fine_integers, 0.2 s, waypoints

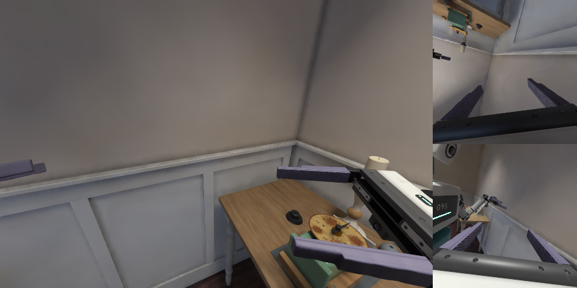R 360 -85 415, 11 99 -7, 99 -10 13, 128. L 396 458 415, 79 -61 -7, 54 75 -39, 128. Base. Head 7 21. Camera 165 11 583, 93 11 -36, 12 -99 0
35981,-8492,41540,-12871,-13065,-13469,12800,39566,45781,41533,2125,16918,-7985,12800,0,0,0,1210,3679

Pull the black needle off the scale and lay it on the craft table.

35776,-8494,41625,-12868,-13075,-13499,12800,39353,45791,41627,2126,16893,-7973,12800,1155,0,0,1210,3669
